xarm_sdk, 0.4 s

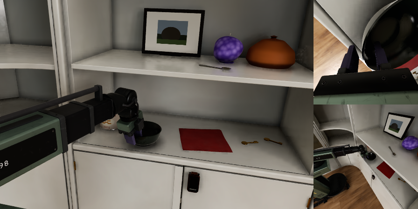R 627 -192 49, 28 -9 -96, 91 -30 30, 36. Camera -200 -437 506, 92 18 -35, 20 -98 4
arm.set_servo_cartesian([627.1, -192.2, 49.5, 162.8, 0.0, 71.5])
arm.set_gripper_position(324)

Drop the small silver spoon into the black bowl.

arm.set_servo_cartesian([622.2, -190.4, 54.5, 158.1, 0.0, 71.5])
